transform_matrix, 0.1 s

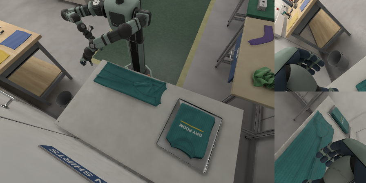R 322 -122 1047, 0 1 -100, 14 99 1, 47, tips 13 9 104, 18 69 105, 3 69 105, -10 70 102. L 512 -107 1046, 0 -1 -100, -13 99 -1, 47, tips 13 -9 105, 18 -69 105, 3 -70 105, -11 -70 102. Base. Camera 930 626 1859, -38 -26 -89, -44 89 -8
right matrix: -0.990 0.144 -0.002 0.322 0.144 0.990 0.014 -0.122 0.004 0.014 -1.000 1.047; gripper: 0.047; thumb: 0.013 0.009 0.104; index: 0.018 0.069 0.105; middle: 0.003 0.069 0.105; ring: -0.010 0.070 0.102
left matrix: -0.991 -0.134 0.000 0.512 -0.134 0.991 -0.013 -0.107 0.002 -0.013 -1.000 1.046; gripper: 0.047; thumb: 0.013 -0.009 0.105; index: 0.018 -0.069 0.105; middle: 0.003 -0.070 0.105; ring: -0.011 -0.070 0.102
base: 0.000 0.000 0.000

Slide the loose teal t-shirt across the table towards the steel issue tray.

right matrix: -0.990 0.143 -0.002 0.321 0.143 0.990 0.014 -0.122 0.004 0.013 -1.000 1.024; middle: 0.003 0.070 0.105
left matrix: -0.991 -0.135 0.000 0.512 -0.135 0.991 -0.013 -0.107 0.002 -0.013 -1.000 1.023; gripper: 0.048; index: 0.018 -0.070 0.106; middle: 0.003 -0.069 0.105
